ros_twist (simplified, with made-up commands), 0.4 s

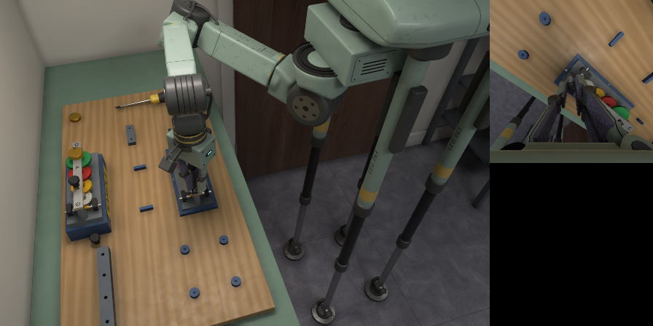R 546 91 96, 0 0 -100, 61 -79 0, 14. Base. Camera 634 658 791, -22 -63 -74, -95 33 1

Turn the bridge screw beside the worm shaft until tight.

twist: {linear: {x: 0.012, y: -0.006, z: 0.002}, angular: {x: 0.00, y: 0.00, z: 2.11}}
gripper: {position: 0.014}
cmd_vel: {linear: {x: 0.000, y: 0.000}, angular: {z: 0.000}}
